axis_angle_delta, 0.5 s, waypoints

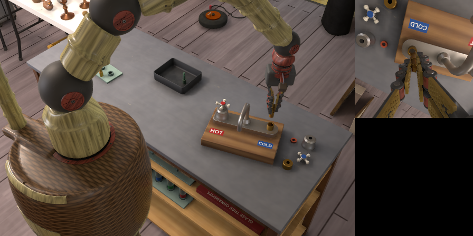R 614 -347 177, -1 1 -100, -49 87 1, 9. Base. Camera -399 -636 1178, 57 40 -72, 54 -84 -4

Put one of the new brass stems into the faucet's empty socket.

position: 0.1 -0.5 -3.4; rotation: -0.56 -0.52 0.64 1.1; gripper: 0.0
base: 0.0 0.0 0.0
